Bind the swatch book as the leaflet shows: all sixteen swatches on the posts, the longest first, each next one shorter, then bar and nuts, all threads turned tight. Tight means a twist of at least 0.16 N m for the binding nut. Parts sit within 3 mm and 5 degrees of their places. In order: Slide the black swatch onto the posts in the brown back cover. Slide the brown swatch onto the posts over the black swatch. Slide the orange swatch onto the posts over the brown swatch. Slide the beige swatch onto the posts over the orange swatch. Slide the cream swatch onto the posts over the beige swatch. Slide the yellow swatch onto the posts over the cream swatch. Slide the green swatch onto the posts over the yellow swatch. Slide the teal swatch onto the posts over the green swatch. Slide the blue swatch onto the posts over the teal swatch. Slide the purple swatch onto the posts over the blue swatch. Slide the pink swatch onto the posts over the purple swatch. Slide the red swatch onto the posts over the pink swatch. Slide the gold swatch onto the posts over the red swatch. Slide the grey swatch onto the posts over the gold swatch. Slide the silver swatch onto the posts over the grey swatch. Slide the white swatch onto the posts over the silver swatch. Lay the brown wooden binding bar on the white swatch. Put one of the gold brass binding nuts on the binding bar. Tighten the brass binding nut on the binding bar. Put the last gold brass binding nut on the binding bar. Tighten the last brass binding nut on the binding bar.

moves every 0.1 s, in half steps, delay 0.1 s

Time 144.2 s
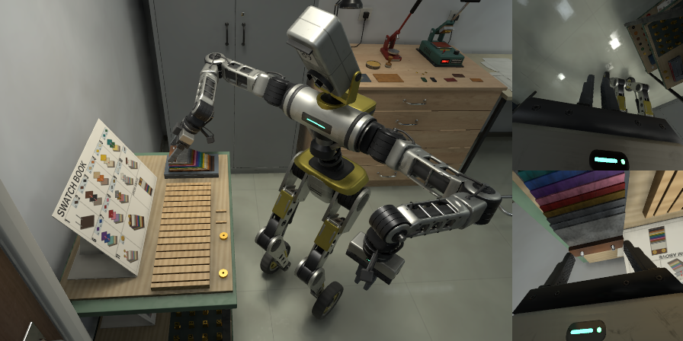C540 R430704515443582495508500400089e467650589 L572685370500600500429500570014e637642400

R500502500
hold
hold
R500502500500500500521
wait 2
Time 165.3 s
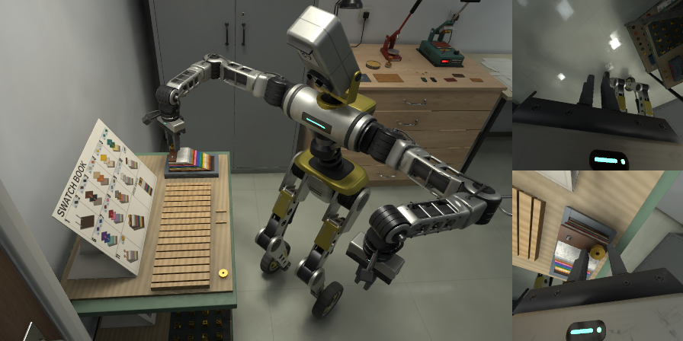C540 R431703522499600499431500572035e465649587 L572685370500600500429500570014e637642400

R498500499500570500500
R500500500501594498500e500494497
R500500500500610500500
R500500500500618500500
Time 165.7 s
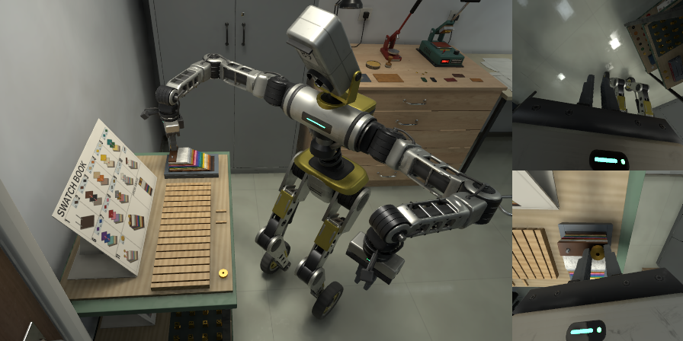C540 R431703522500600500478500598023e465649586 L572685370500600500429500570014e637642400

R500500500500620500493
R500500500500620500504
R500500500500618500500
R500500500500618500500e500494497 Le499500502
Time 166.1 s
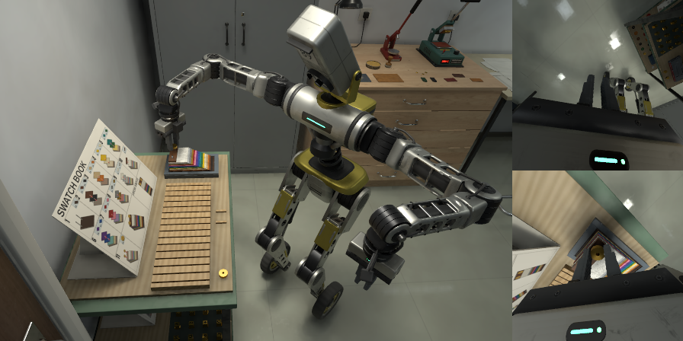C540 R431703522499600501562500578023e465649586 L572685370500600500429500570014e637642400

R500500500500620500500
R500500500500620500500
R500502500500620500500
R498502499500620500500
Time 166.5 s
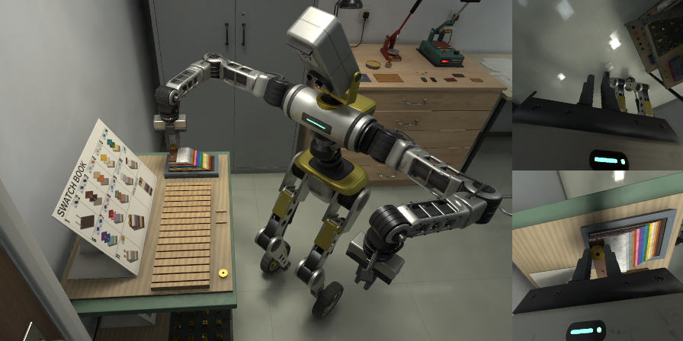C540 R431703522500600501600500501023e465649586 L572685370500600500429500570014e637642400

R498502499500620500500
R498502499500620500500
R498502499500620500500e501494498
R498502499502620501500
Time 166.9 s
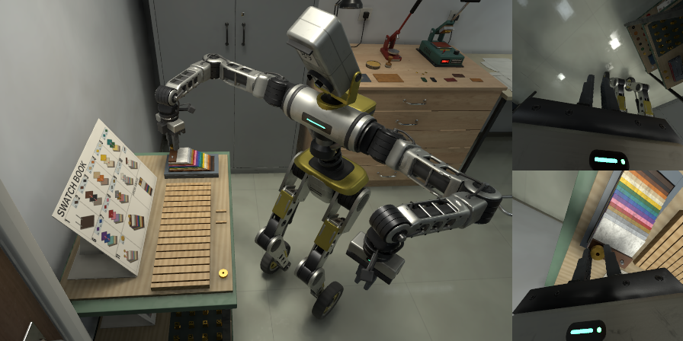C540 R431703522501600501563500423023e465649586 L573685370500600500429500570014e637642400

R497502500502618501500
R499502502500618500500
R499502502500620500500
R499502502502620501500
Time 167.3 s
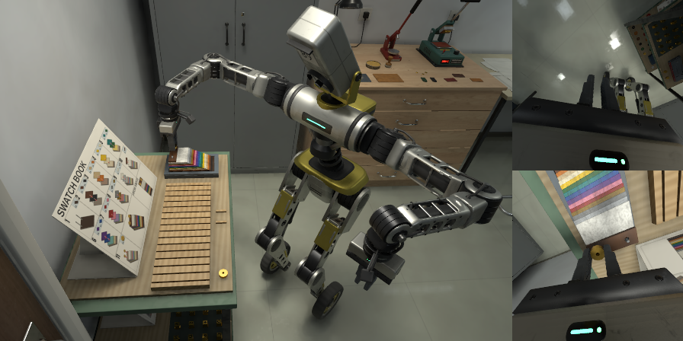C540 R432703522501600500480500402023e465649586 L573685370500600500429500570014e637642400

R499502502500620500500
R499502502500620500500
R499502502500618500500
R499502502500604500500e503494500
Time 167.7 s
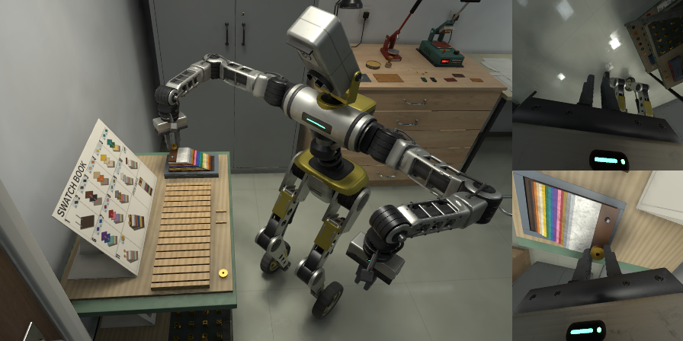C540 R431703522501600499411500454023e465649586 L572685370500600500429500570014e637642400

R499502502500582500500
R499502502500548500500
R500502503501512498512
R500502503500470500500
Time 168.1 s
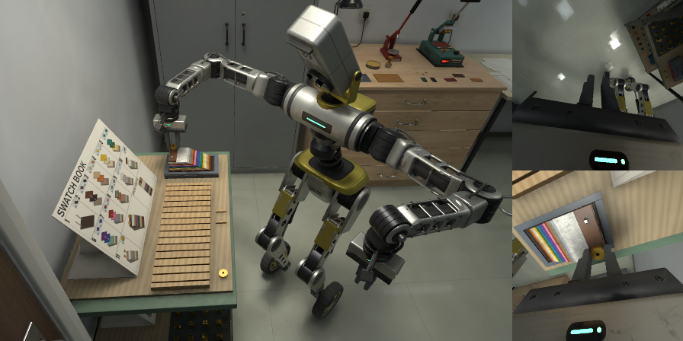C540 R431703522500600499400500502024e465648586 L572685370500600500429500570014e637641400

R500500500500434500500
R501498498500406500500
R501498498500390500500
R500500500500382500500
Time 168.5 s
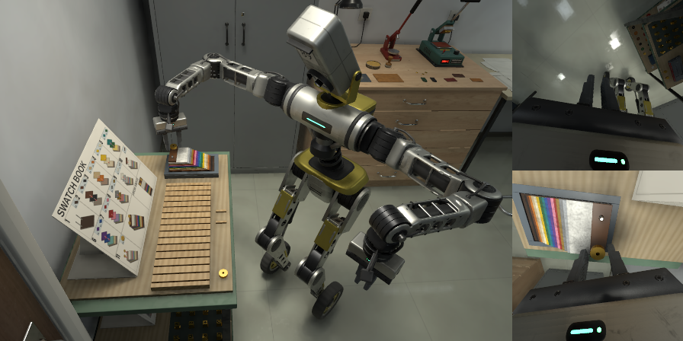C540 R431703522501600500413501451035e465649586 L572685370500600500429500570014e637641400

R500500500500380500500
R500500500500380500500
R500500500500380500500e501496498
R500500500500380500500 Le498508499
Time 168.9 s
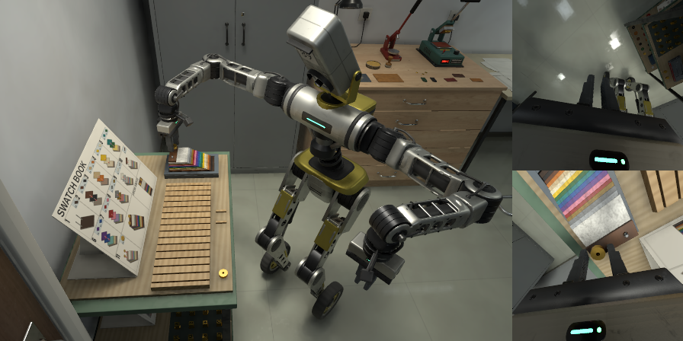C540 R431703522501600501484501401035e465649586 L572685370500600500429500570014e637641400

R500500500498380499500e501498498
R500500500498382499500
R498498499500382500500
R500502500500380500500
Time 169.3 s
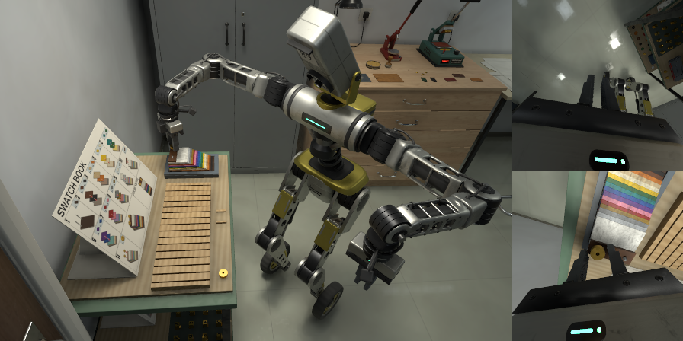C540 R431703522501600501566500425035e465648586 L572685370500600500429500570014e637642400

R500500500500380500500
R499500502500380500500
R500500500500380500500e503494500
R500500500498382499500
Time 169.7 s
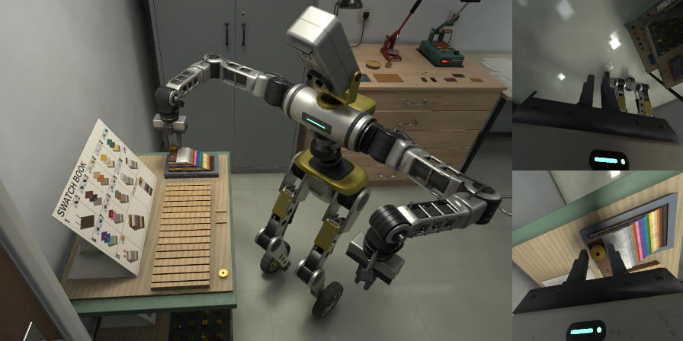C540 R431703522500600501600500505035e465649586 L572685370500600500429500570014e637642400

R500500500498382499500
R499502502500380500500
R500500500500380500500
R500500500500380500500
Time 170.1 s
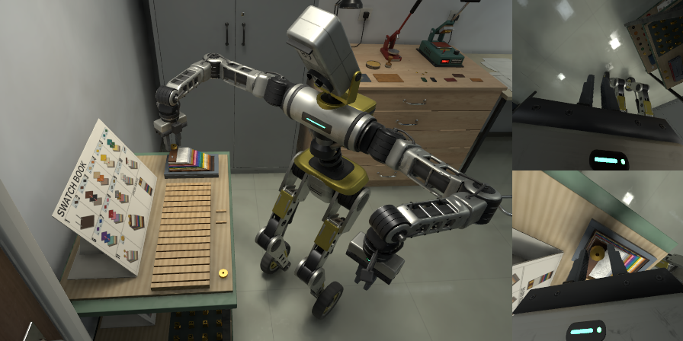C540 R431703522499600500559500581035e465649586 L572685370500600500429500570014e637642400

R500500500500380500500
R500500500500380500500
R500500500500384500500
R500500500500398500500e498494499 Le499500502
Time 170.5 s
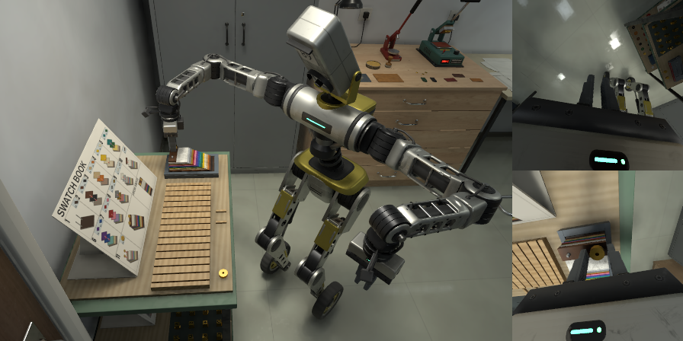C540 R431703522499600499474500597035e465649586 L572685370500600500429500570014e637642400

R500500500500418500500
R500498497500452500500
hold
R500500500
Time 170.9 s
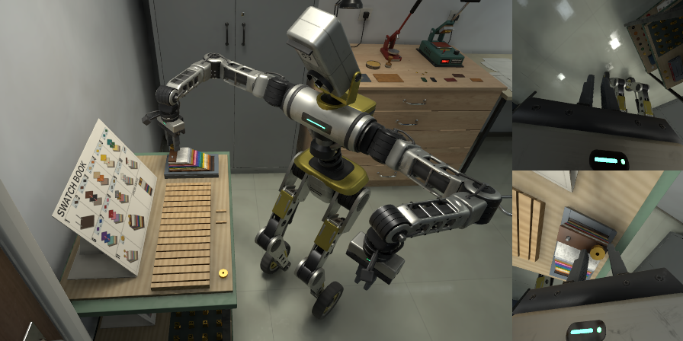C540 R431703522500600499431500572035e465649586 L572685370500600500429500570014e637642400

R499500502500500500500
hold
R500500500
R500500500500506500482
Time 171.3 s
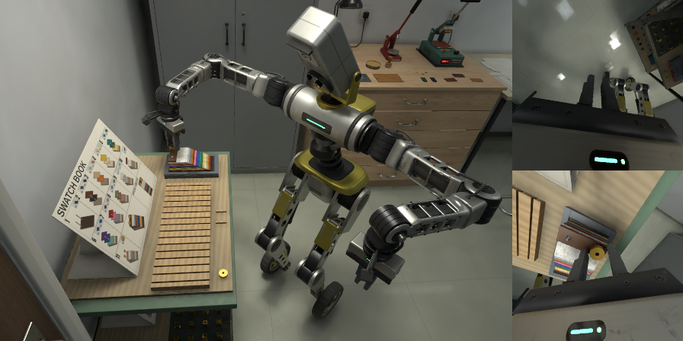C540 R431703522500600499431500572035e465649586 L572685370500600500429500570014e637642400

R500500500500534500500
R500500500502566501500
R500500500502592501500
R500500500500610500493
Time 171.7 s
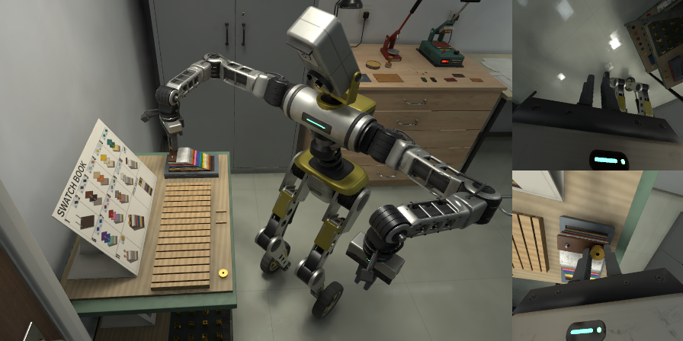C540 R431703522499600500459500591023e465649586 L572685370500600500429500570014e637642400

R502500501500618500504
R502500501500620500500
R502500501500620500500
R502500501500620500500e500496497
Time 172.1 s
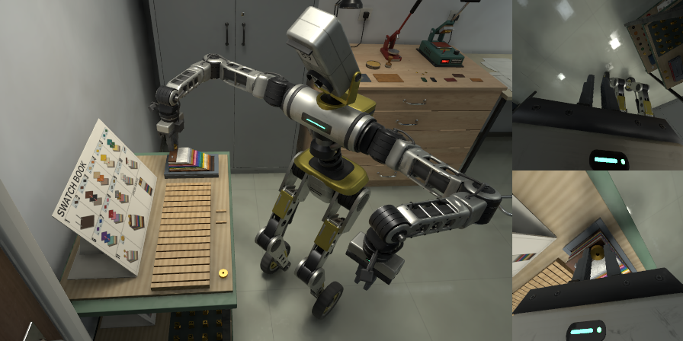C540 R431703522499600500543500590023e465649586 L572685370500600500429500570014e637642400

R500500500500620500500
R500500500500620500500
R502500501500620500500
R502500501500620500500
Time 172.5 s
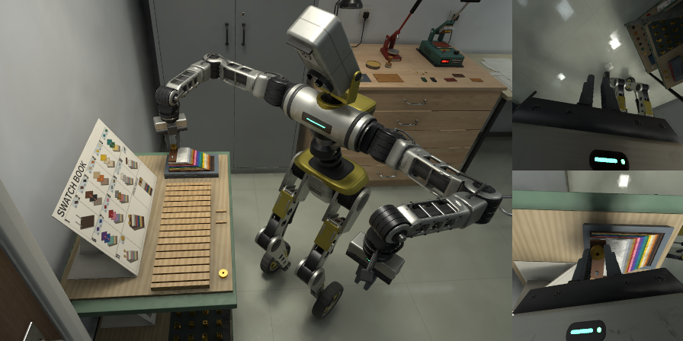C540 R431703522500600501597500523023e465649586 L572685370500600500429500570014e637642400

R502500501500620500500e501496498
R500500500500620500500
R500500500500618500500
R500500500502618501500
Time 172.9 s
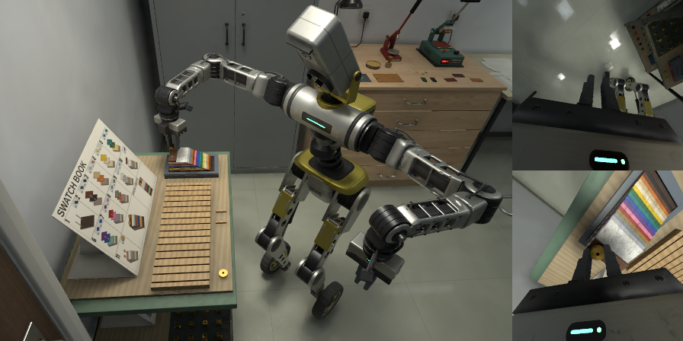C540 R431703522500600501579500438023e465649586 L572685370500600500429500570014e637642400

R500500500502620501500
R500500500500620500500
R500500500500620500500
R500500500500620500500e503494500
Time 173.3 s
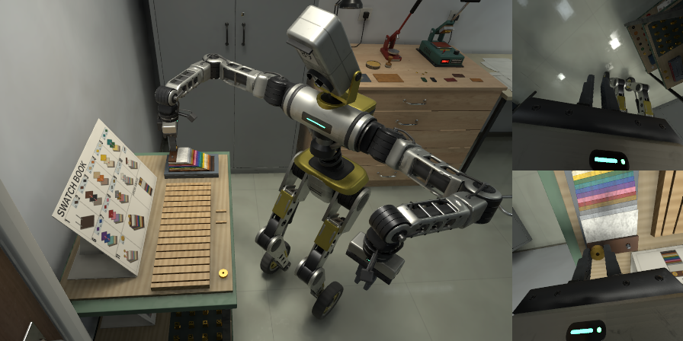C540 R431703522501600500502500400023e465649586 L572685370500600500429500570014e637642400

R500500500500620500500
R500500500500620500500
R500500500500620500500
R500500500500616500500
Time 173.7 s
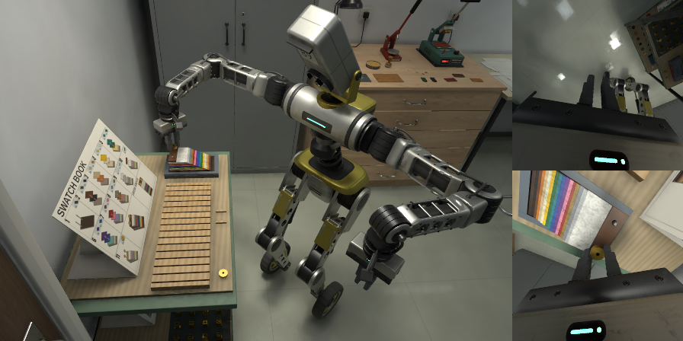C540 R431703522501600499423500436023e465649586 L572685370500600500429500570014e637641400

R500500500500602500500
R500500500500584500500
R500500500500550500500
R500500500500512500512
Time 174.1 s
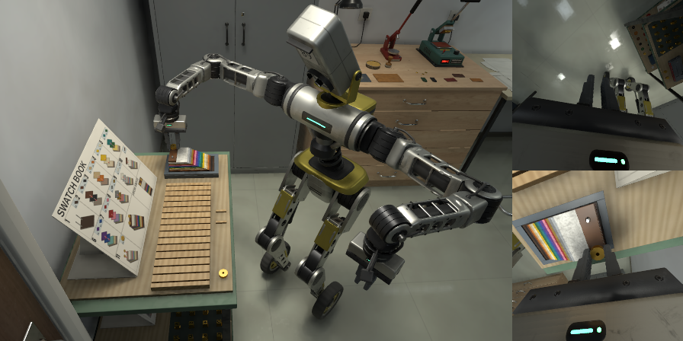C540 R431703522500600499400500500023e465649586 L572685370500600500429500570014e637641400

R500500500500470500500
R500500500500438500500
R500500500500410500500
R500500500500394500500e500492497 Le499500502
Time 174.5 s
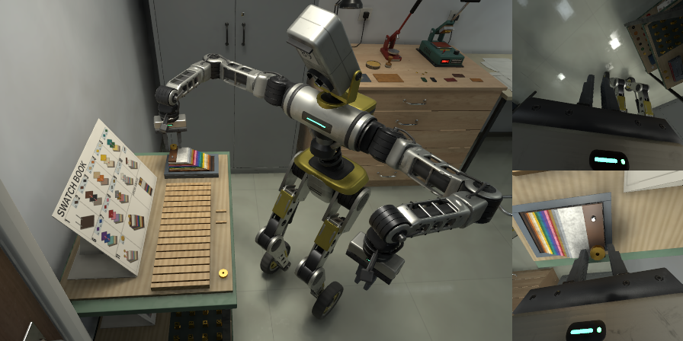C540 R431703522500600499404500472035e465649586 L572685370500600500429500570014e637641400

R500500500500386500500
R500498500500386500500
R502502501501386498500
R500500500500384500500
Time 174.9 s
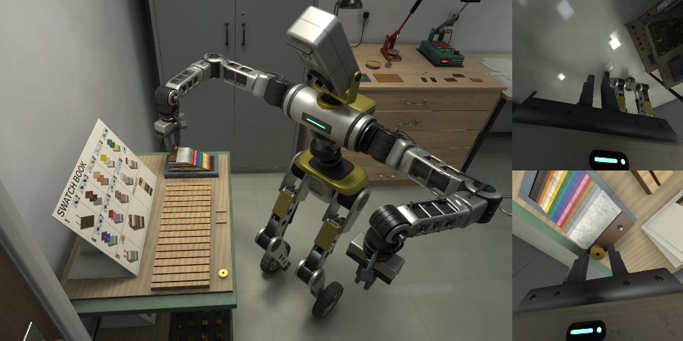C540 R431703522501600500457501410035e465648586 L572685370500600500429500570014e637641400

R500500500500384500500
R500500500500386500500
R500500500500386500500
R500500500500384500500
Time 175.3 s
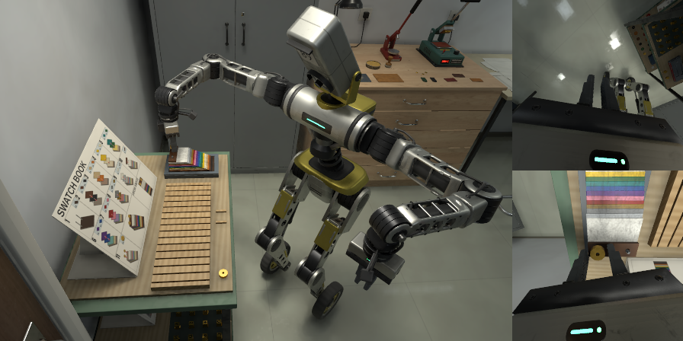C540 R431703522501600501540501409035e465649585 L572685370500600500429500570014e637641400

R500500500500384500500e503494500
R499500502500386500500 Le497506498
R498500499498386499500
R500500500498386499500
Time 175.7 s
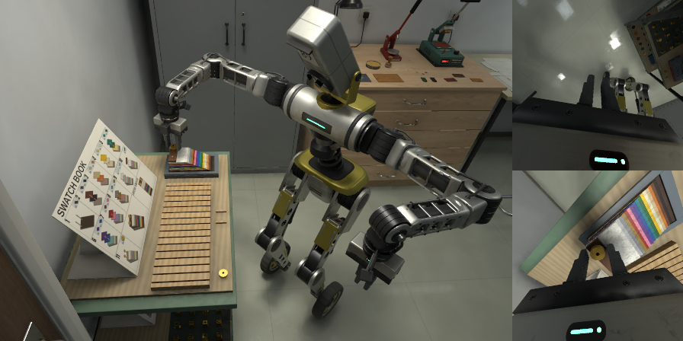C540 R431703522500600501596501471035e465648586 L572685370500600500429500570014e637642400

R500500500500386500500
R500500500500384500500
R500500500500384500500
R500500500500386500500
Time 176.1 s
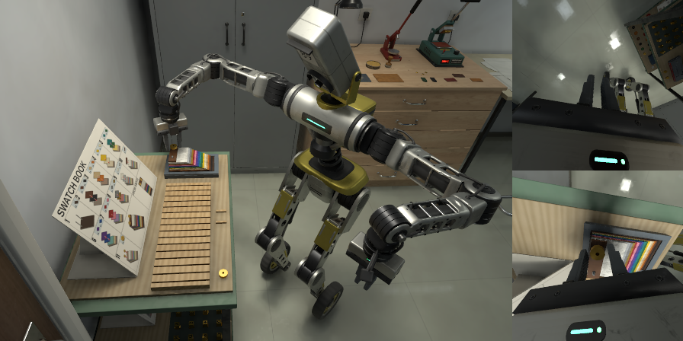C540 R431703522499600501584500554035e465649586 L572685370500600500429500570014e637642400

R500500500500386500500e501496498
R500500500501388498500
R500500500500402500500
R500502500500420500482
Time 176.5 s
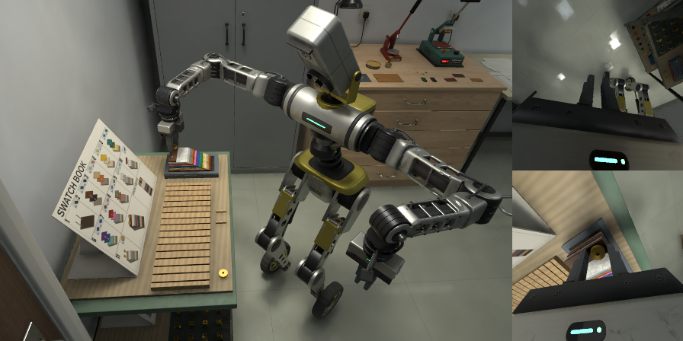C540 R431703522499600500517500598035e465649586 L572685370500600500429500570014e637642400

R500500500500454500500
R500500500500484500500
hold
R500500500500500500493
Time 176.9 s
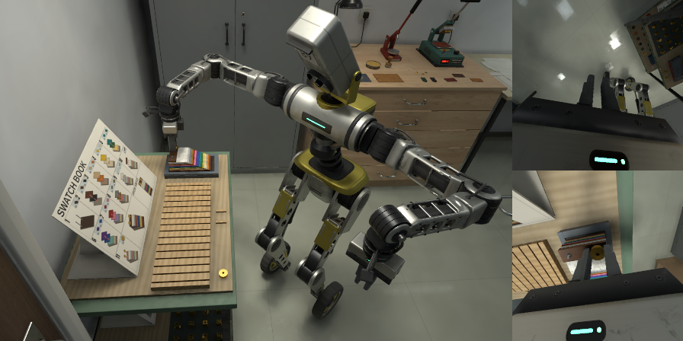C540 R431704522499600500489500599023e465649586 L572685370500600500429500570014e637642400

R500500500501500498504
hold
R500500500500500500500
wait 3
R500500500500528500500
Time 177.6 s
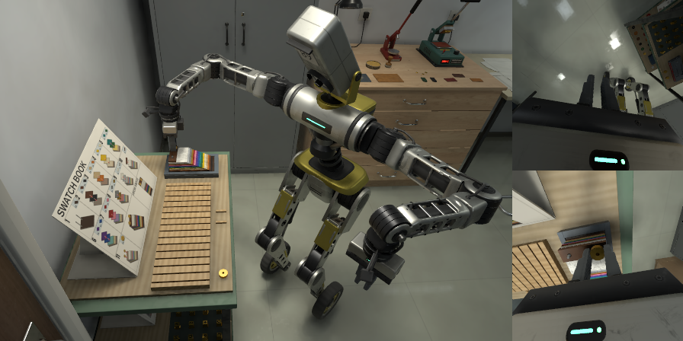C540 R431704522499600500489500599023e465649586 L572685370500600500429500570014e637642400

R500500500500558500500
R500500500500582500500
R500500500500594500500
R500500500499600502500
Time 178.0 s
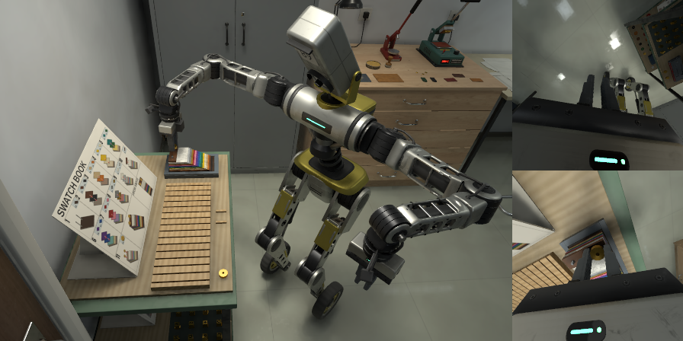C540 R431704522499600500526500597023e465649586 L572685370500600500429500570014e637642400

R500500500499602502500e502494501 Le502500501
R500498500498602499500
R500498500497602500500
R500498500499602502500
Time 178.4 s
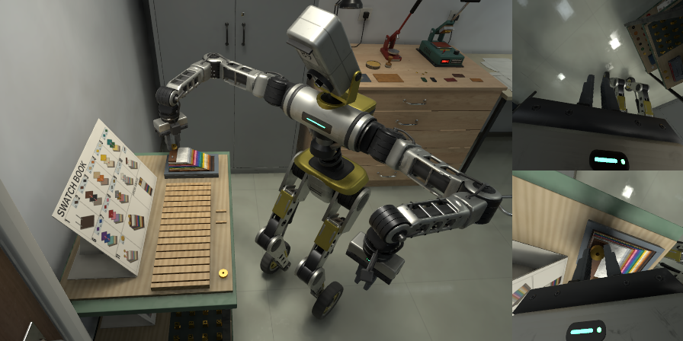C540 R431704522500600500585500553023e465648586 L572685370500600500429500570014e637642400

R500498500500602500500
R500498500500602500500
R500498500499602502500
R500498500499602502500
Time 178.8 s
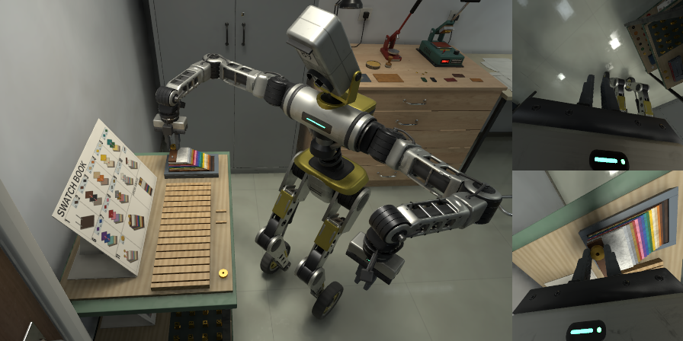C540 R431704522500600500598500480023e465649586 L572685370500600500429500570014e637642400

R500498500499602502500
R500498500499602502500
R500498500499600502500e503494500
R500498500500600500500
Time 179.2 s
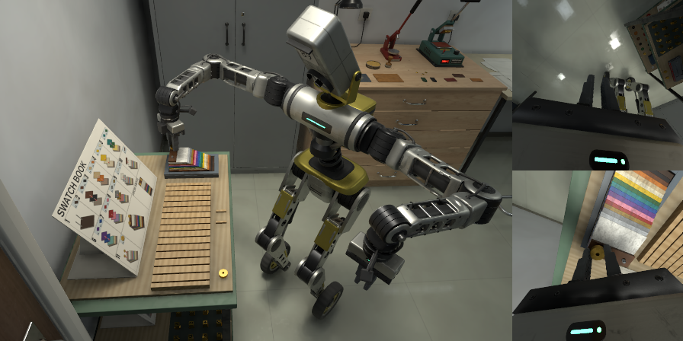C540 R431704522499600500557501418023e465649586 L572685370500600500429500570014e637642400

R500498500498602499500
R500498500497602500500
R500498500499600502500
R500498500500588500500
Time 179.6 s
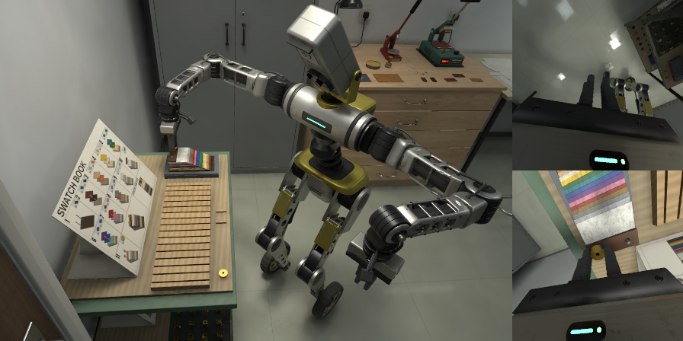C540 R431704522499600500486500401023e465649586 L572685370500600500429500570014e637642400

R500498500500572500500
R500498500500544500500
hold
hold
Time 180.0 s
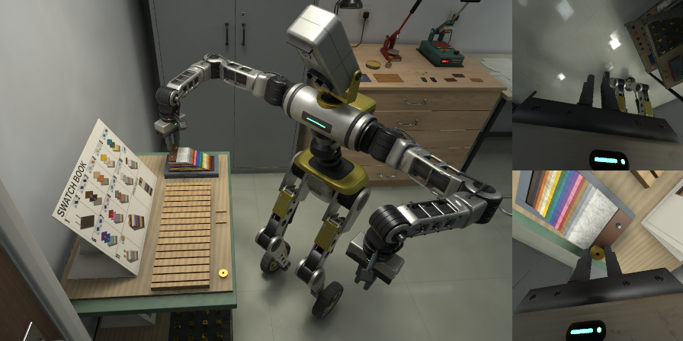C540 R431704522499600500440500420024e465649586 L572685370500600500429500570014e637642400

hold
hold
hold
R500498500
hold
hold
R500498500500502500515
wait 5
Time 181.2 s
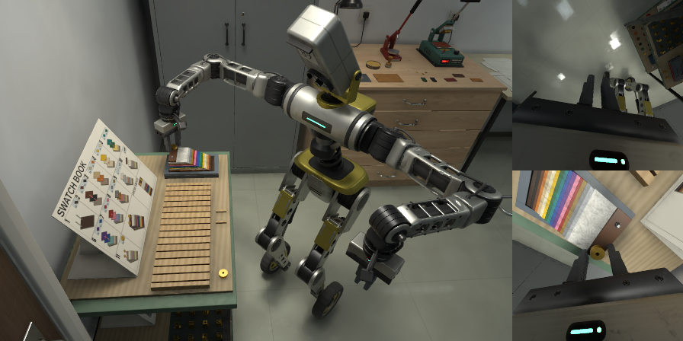C540 R431703522499600500438500421039e465649586 L572685370500600500429500570014e637642400

R505496496
R514486490
R527478473500488500500
R539476452497472500500
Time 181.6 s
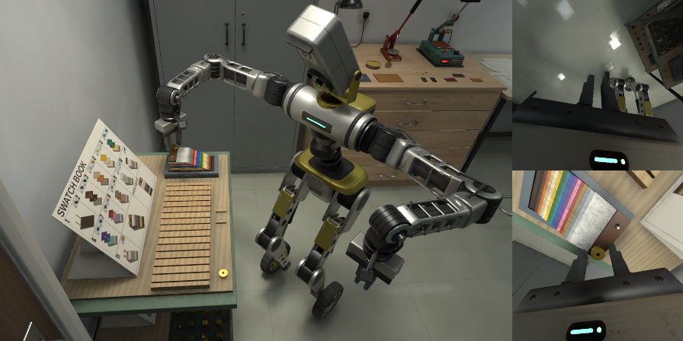C540 R433702521499600500438500421039e465649586 L572685370500600500429500570014e637642400

R545478437498456503500
R547482428498444503500
R544490425498432503503
R537500428497424505500
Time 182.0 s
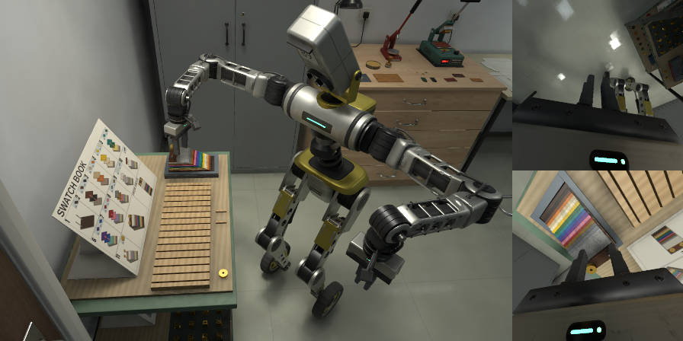C540 R442697509497600498464498407039e461647579 L572685370500600500429500570014e637642400

R532510427498418506500e478490448
R532514422500410507500e478486438
R533514416500404510500
R536514412499398512500
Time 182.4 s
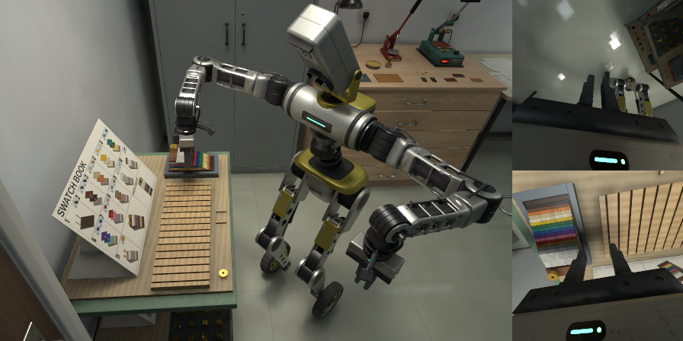C540 R449699492495600495526497403042e456644567 L572685370500600500429500570014e637641400

R538516409501394513500
R538516406502390514500e490496414
R538516402503388517500e496492409
R538516402504386518500
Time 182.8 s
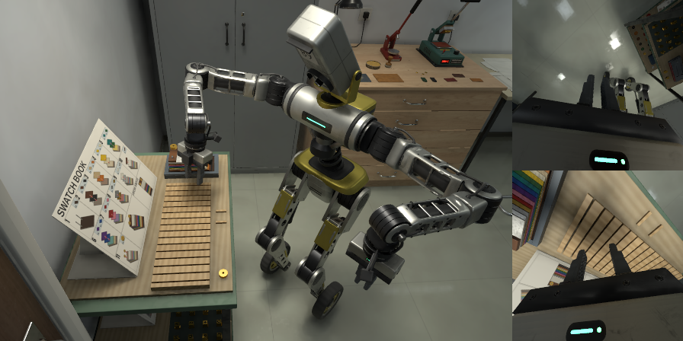C540 R458702473491599491587503450042e453644549 L572685370500600500429500570014e637642400

R540516400506384519500
R540516400506384519500
R541516402506386522500
R540516403508388523500
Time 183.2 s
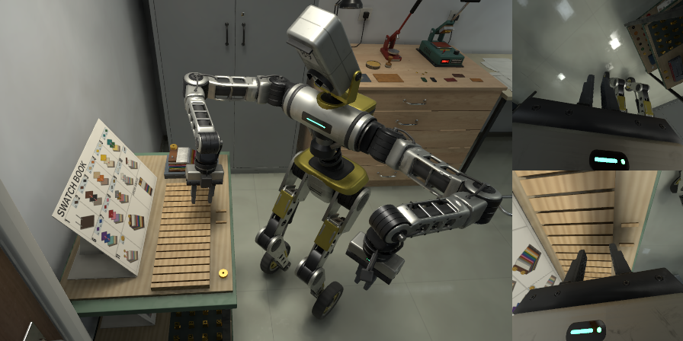C540 R466706451488598486593516534042e455644528 L572685370500600500429500570014e637642400

R539518405510390524500e535500410
R536516408510394524500
R534514411510400524500
R533514416511404525500
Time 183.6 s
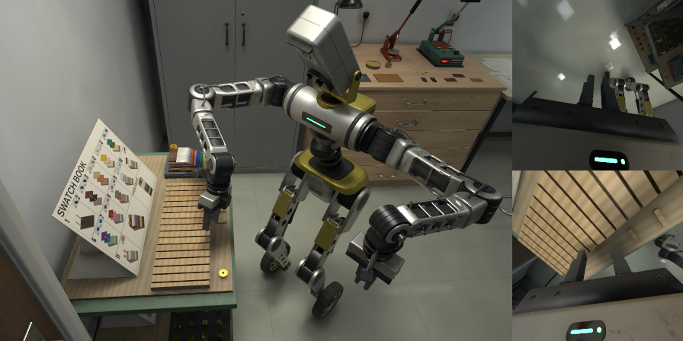C540 R475709431484597481535523591042e462645509 L572685370500600500429500570014e637642400

R530514421511410525500
R528512427510416524500
R526510433509424521500
R523510440510434520500
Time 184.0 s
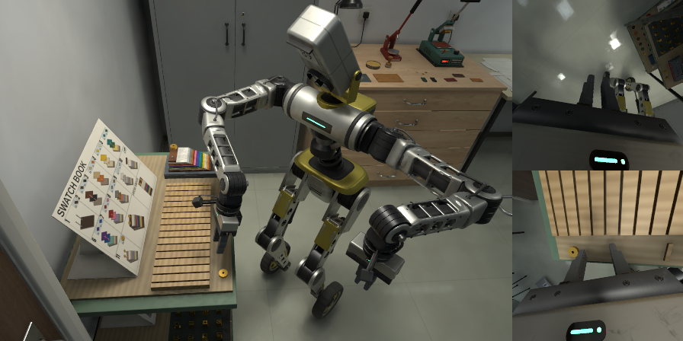C540 R482712413480595477466515593042e473647494 L572685370500600500429500570014e637642400

R520510448509442519500
R516506457507452515500
R511504471505468511500
R505502486501484506500
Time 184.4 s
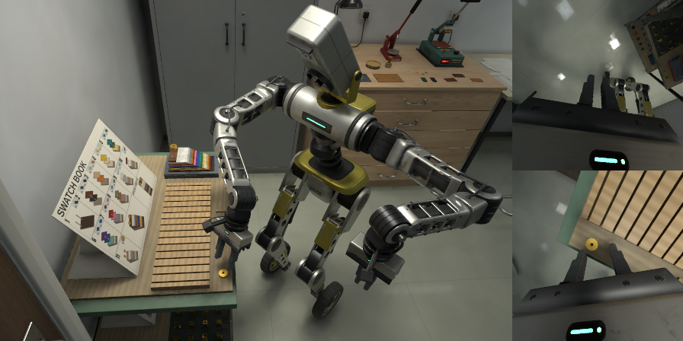C540 R487714402478594475428502569042e483650485 L572685370500600500429500570014e637642400

hold
hold
hold
R498506499
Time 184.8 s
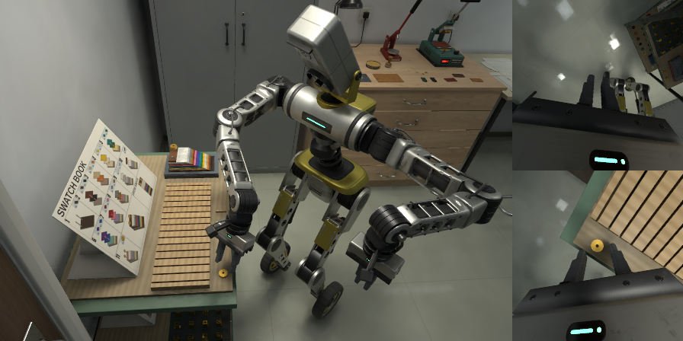C540 R488715400478594474423500564042e485650484 L572685370500600500429500570014e637642400

R497512498
R496516495
R495518494500502500500
R495522494
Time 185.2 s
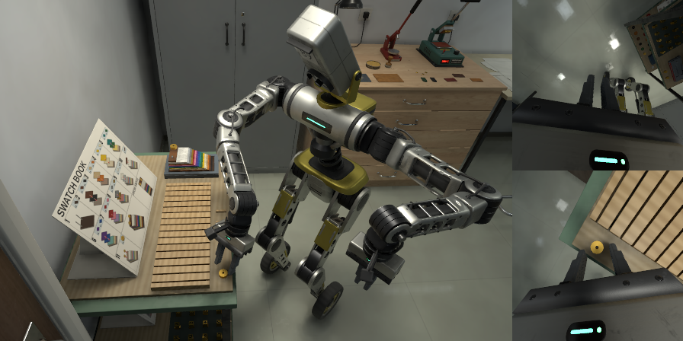C540 R487717399478594474423500564042e485652483 L572685370500600500429500570014e637642400

R496524495
R496520495
R496514495500500500475
hold
